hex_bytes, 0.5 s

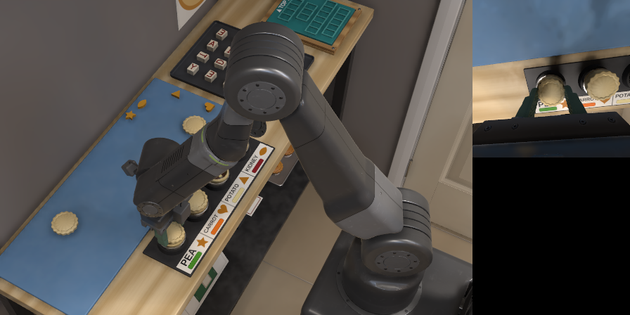R -136 1176 718, 0 100 0, 52 0 85, 47. Base. Camera 1226, 0 79 61, 100 0 0

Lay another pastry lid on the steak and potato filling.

7FE7F57E07FC8037FA676800800800
